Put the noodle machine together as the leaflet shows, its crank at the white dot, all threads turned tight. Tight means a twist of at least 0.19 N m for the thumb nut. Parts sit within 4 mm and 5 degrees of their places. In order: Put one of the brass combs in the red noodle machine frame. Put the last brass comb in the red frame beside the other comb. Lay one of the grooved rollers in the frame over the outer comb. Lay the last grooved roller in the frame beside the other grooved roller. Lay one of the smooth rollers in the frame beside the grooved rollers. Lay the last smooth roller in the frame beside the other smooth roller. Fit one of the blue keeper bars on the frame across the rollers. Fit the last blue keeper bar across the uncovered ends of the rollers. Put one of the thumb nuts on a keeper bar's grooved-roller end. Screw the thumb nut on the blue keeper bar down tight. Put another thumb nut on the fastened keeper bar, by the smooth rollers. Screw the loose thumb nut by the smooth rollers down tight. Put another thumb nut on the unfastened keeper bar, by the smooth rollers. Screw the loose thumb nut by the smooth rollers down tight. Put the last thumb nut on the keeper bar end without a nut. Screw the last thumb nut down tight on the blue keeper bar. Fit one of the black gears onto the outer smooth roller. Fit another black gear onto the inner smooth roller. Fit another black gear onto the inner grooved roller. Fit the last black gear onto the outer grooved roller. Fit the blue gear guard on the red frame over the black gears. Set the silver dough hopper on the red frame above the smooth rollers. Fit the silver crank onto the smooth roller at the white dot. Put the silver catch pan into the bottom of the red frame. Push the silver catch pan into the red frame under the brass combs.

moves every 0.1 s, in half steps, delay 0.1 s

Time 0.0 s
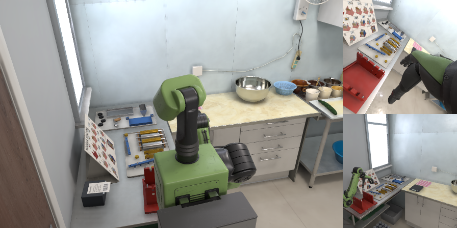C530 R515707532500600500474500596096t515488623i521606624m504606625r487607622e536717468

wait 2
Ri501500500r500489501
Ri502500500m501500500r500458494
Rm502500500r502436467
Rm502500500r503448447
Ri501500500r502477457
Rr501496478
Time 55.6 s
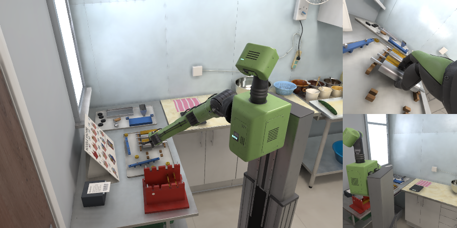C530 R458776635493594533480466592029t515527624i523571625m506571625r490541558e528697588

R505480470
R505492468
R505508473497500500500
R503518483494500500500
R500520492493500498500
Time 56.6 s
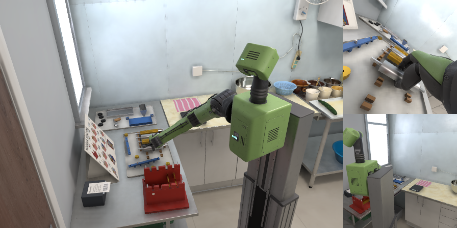C530 R459779628494595530480470593029t515527624i523571625m506571625r490542556e529699587

R501498499t501521494i499490498m500490497r500501500
Rt500507498i500497499m500496499
R500498497t500499500i500501500m500501500r500499500
Rt500498500i500502500m500502500r500499500
Rt500498500i500504500m500503500
Rt501497500i500504500m500504500
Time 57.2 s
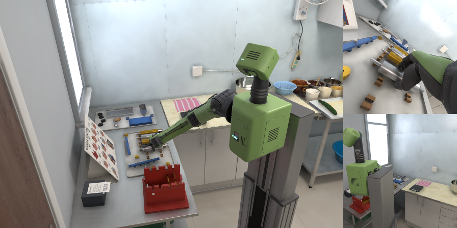C530 R459779628494595530480470593035t514523625i523573625m507573626r490542556e529699587

Rt501495500r500499504
Ri500499500m500501500r500499505
R501498501t500497500i500499500r500500507
R501484499504500502500r500499506
R501466499508500503500t500501500m500499500r500499505
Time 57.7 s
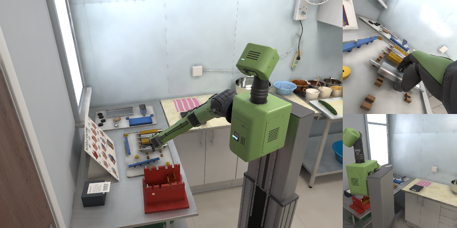C530 R459777628493595531480469593041t515519624i524575625m507575626r490541563e530698588

R500456497511502503500t501507499i500498500m500497499r500499502
R502452490513506502500t500501500i501500500m500499500r500500501
R502448470511524503500i500499500m500499500
R505446446511542503500t500498500
R507444428507554502500t500499500
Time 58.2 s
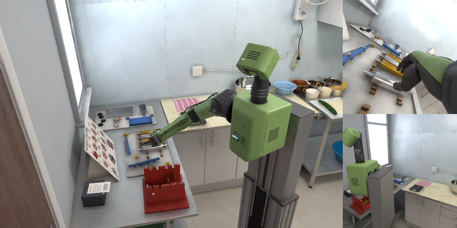C530 R460764623497591541496459591038t515520624i524574625m507574625r490540566e528696589

R511446421504556499500
R511456435501544499500
R510470455500530497500
R508486479500516497500
R504496493
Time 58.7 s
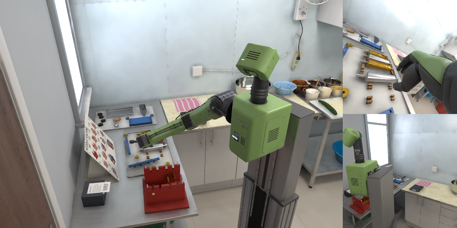C530 R463754608512590542526457586038t515520624i524573625m507574625r490540566e520700580

hold
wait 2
B500500504
B500500512
B500500522
B500500531
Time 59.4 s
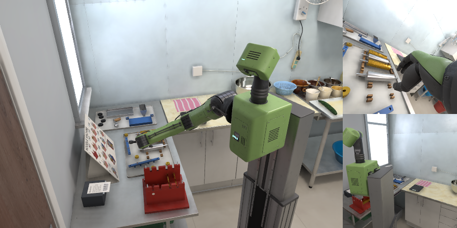C530 R461754606511590542525457587038t515520624i524573625m507574625r490540566e517701578

B500500539
R499498496500500500500 B500500547
B500500554
B500500560
B500500566
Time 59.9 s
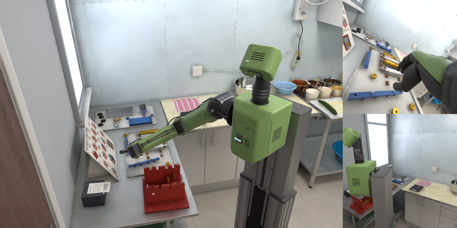C530 R444754581504590543510457590038t515520624i524573625m507574625r490540566e504701563

B500500572
B500500576
B500500578
B500500580
B500500582
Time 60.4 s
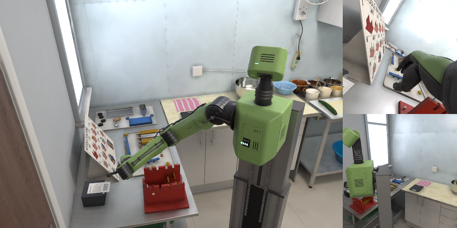C530 R427754537492590542485457589038t515520624i524573625m507574625r490540566e489701535

B500500583
R500500497 B500500582
B500500581
B500500578
B500500574
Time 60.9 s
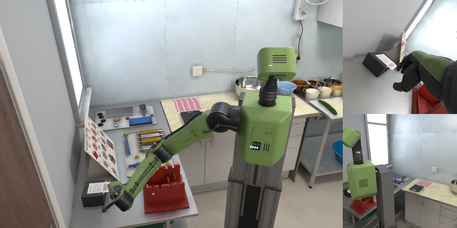C530 R423754485480590538458457580038t515520624i524573625m507574625r490540566e483701502

B500500569
B500500564
B500500558
R499500501 B500500551
B500500543
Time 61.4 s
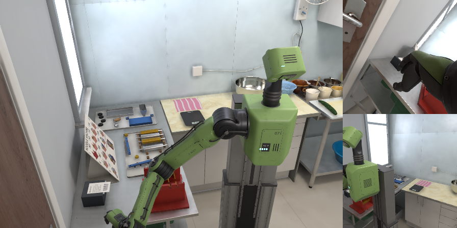C530 R432754444471590532440457568038t515520624i524573625m507574625r490540566e485701477

B500500535
R501500501 B500500527
B500500518
R499500501 B500500509
B498500501
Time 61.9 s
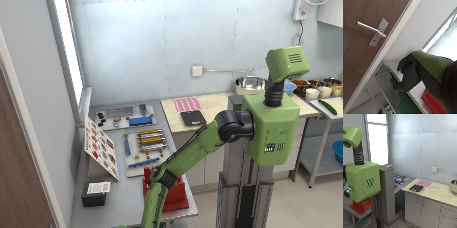C530 R438754428468590529433457561038t515520624i524573625m507574625r490540566e488701467

B492500494
B483500488
B474500482
B467501477
R500500506 B459501471
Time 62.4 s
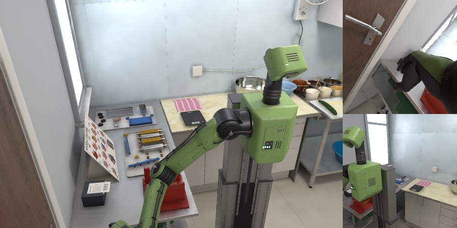C530 R435754441469590530436457563038t515520624i524573625m507574625r490540566e485700483

B452501468
R501500504 B446502465
B441502460
B437503458
B434503456
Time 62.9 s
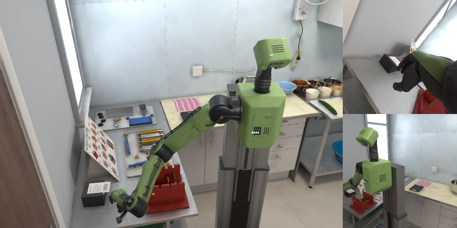C530 R428754492473590534445457571038t515520624i524573625m507574625r490540566e484701528

B431503455
B429503455
B429503453
B430503453
B432503454
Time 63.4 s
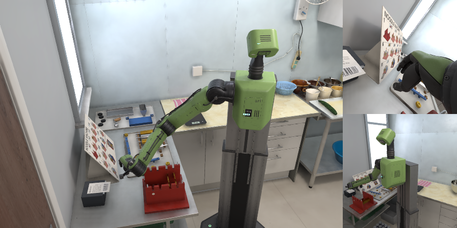C530 R429754559479590538458457580038t515520624i524573625m507574625r490540566e490701584

B434503456
B438503459
B442502463
B448502467
B455502470
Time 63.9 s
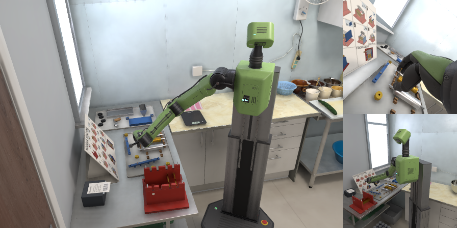C530 R440754618485590541471457585038t515520624i524573625m507574625r490540566e504701632

B462501475
B469501481
R499498496 B477501485
R500498494 B486501490
B494501497
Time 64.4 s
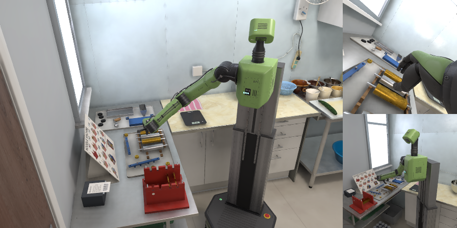C530 R450754647489590542478457588038t515520624i524573625m507574625r490540566e513701653

hold
hold
R500500500
hold
hold
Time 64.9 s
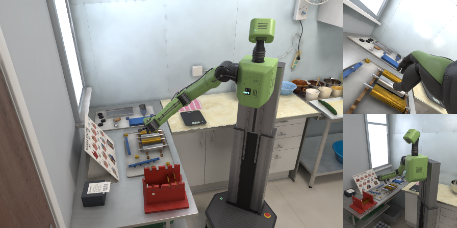C530 R450754647489590542478457587038t515520624i524573625m507574625r490540566e513701653

hold
hold
R506514500499502499500
R514528503
R520540506496502498500
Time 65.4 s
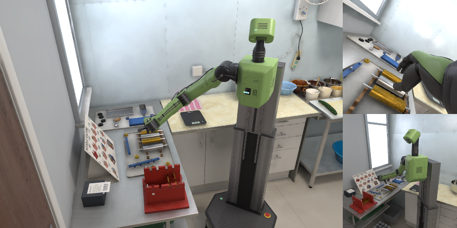C530 R451756648490591541479458588038t515520624i524573625m507574625r490540566e514702653

R521546505496504498500
R517542503496504498500
R508530500496500498500
R503518500497500500500
hold
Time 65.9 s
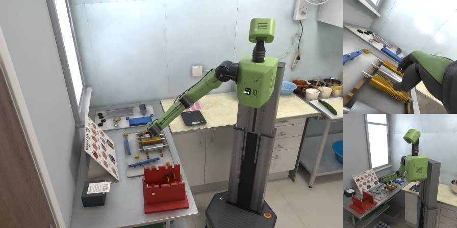C530 R455766649492592538480461590038t515520624i524573625m507574625r490540566e517705652

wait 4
R501498499
hold
R500498500
hold
hold
R500520500496500498500
R500538500493500498500
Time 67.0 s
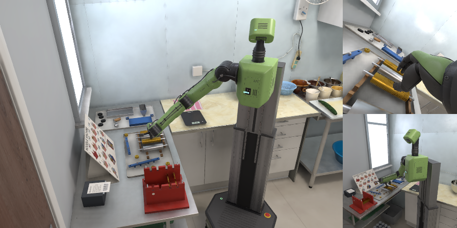C530 R455767649492592538480462590038t515520624i524573625m507574625r490540566e517706651

R500544500492500500500
R500540500493500498500
R500534500493500498500
R500530500494500500500
R501520501t500501500
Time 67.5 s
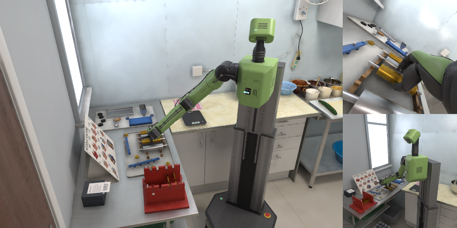C530 R455777649494595531480468593039t515519624i524573625m507574625r490540566e519708647

hold
hold
Rt500503500i500496500m500495500
Rt500504500i500495500
Ri500495500m500494500
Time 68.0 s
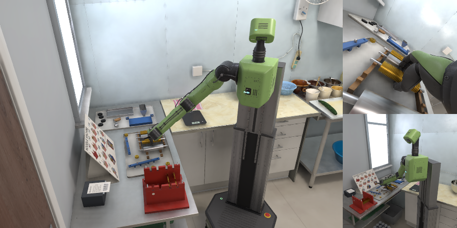C530 R455779648493595530480469593035t514522624i524572625m507572626r490540566e519709647

Rt501504500i500501500m500500499
Rt501500500i500499500m500498499
Rt501510498i499494499m499493498r500500499
Rt502520495i499487497m499487496r500500497
Rt503527491i498484495m499484494
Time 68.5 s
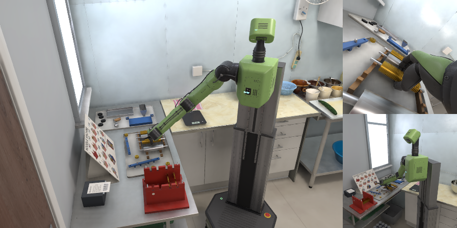C530 R455779649493595530480469593031t515524624i524570626m506570626r490540565e519709647

Ri499486496r500500497
Rt503527491i498486496r500500497
hold
R500498500500500500500r500500497
hold
Rr500501497
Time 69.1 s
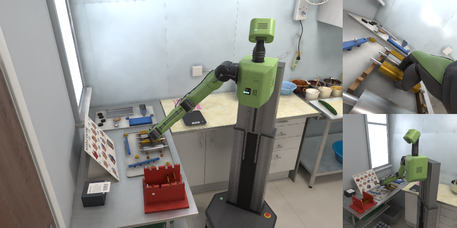C530 R454779649493595530480470593029t515525624i523569625m506569625r490540559e519709647

hold
R501498501
Rt502526491m500486495r500501499
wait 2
R501482501503500500500r500501499
R501464501507500502500
R499450499510500502500
R503444492508498500500
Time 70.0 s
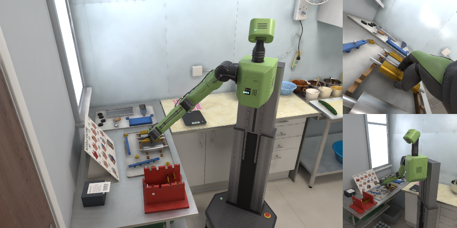C530 R454775649493594533480466592029t515525624i523569625m507569625r490543556e518707649

R504438472506492497500
R505436449503486492500
R507446420496476484500
R509456396488466478500
R512466387485462478500
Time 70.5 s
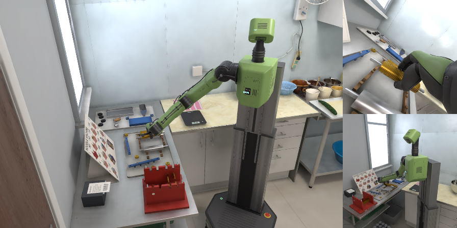C530 R456760636495594533464468587029t515525624i523569625m507569625r490543556e516705650

R514468386484460480500
R518468385482460481500
R521466385482458481500
R525464386484458482500
R528462386484458485500
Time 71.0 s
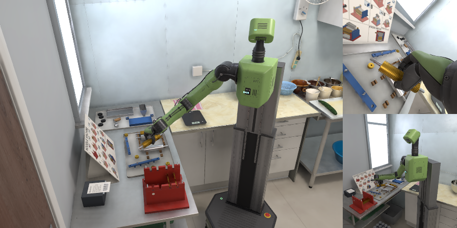C530 R460752605504598518429490570029t515525624i523569625m507569625r490543556e517709640

R532460388484456485500
R536460389485456487500
R538460391483458488500
R536462389483458491500
R536468392483458491500
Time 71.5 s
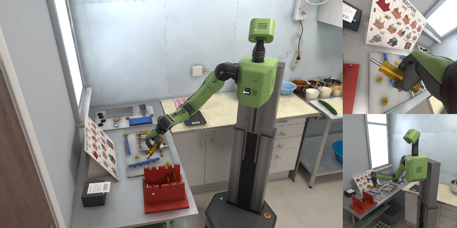C530 R469742575511599507407508536029t515525624i523569625m507569625r490543556e520713625

R533474401485462492500
R527478420487472495500
R519484441492480497500
R512492469494488497500
R506496489497496500500
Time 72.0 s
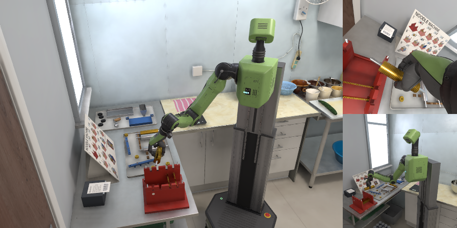C530 R476737554516599500402515508029t515525624i523569625m507569625r490543556e523715614

hold
hold
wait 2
R503496500
hold
hold
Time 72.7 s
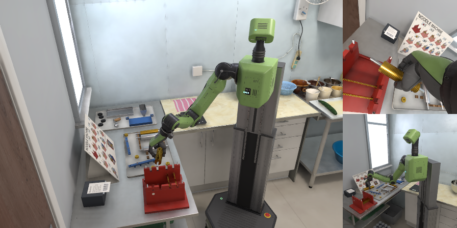C530 R476738553516599500401515507029t514525624i523569625m507569625r490543556e524715614

R503496500
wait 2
R493496510500504503500
R484498521501508504500
R475496532501508507500
R473496536503510509500
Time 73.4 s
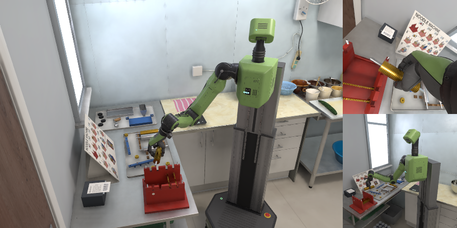C530 R473738557512599500401512512029t514525624i523569625m507569625r490543556e522714617

R478496532503508509500
R485496522501506507500
R491494511
hold
hold
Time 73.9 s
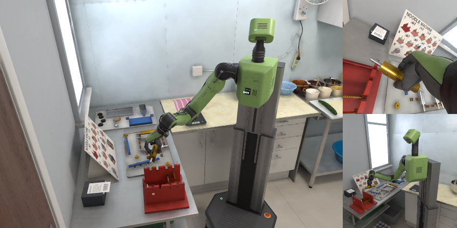C530 R469738562508600500402508516029t514525624i523569625m507569625r490543556e520713622

hold
B499500505
B495500517
R504494499 B491500536
B488499554
R506492497500500500500 B485499567
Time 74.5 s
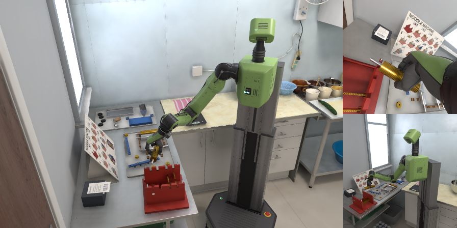C530 R474738556508600500401508510029t514525624i523569625m507569625r490543556e522713616

B484499570
B485499570
B486499561
B489499546
B494499528
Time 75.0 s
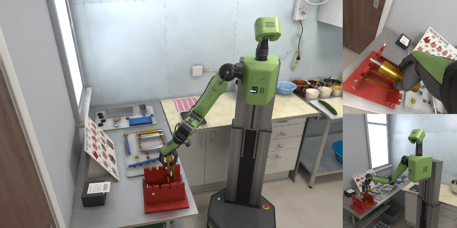C530 R495738533508600503401508489029t514525624i523569625m507569625r490543556e528713603

R500496500
R497498500
R499498501
hold
hold
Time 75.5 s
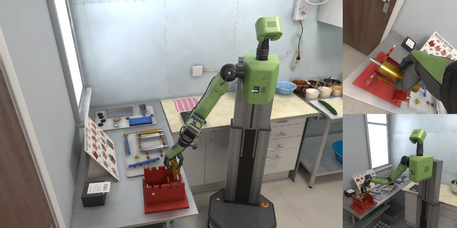C530 R498738529507600503401508485029t514525624i523569625m507569625r490543556e528713601

hold
hold
hold
R500510503 B500500500
R498526504
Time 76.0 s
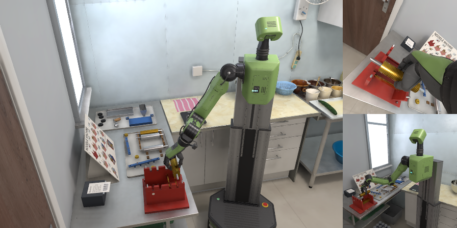C530 R498739530507600503401508485029t514525624i523569625m507569625r490543556e529714602

R500532503
R501528501500500497500
R503514500
R503502500
hold
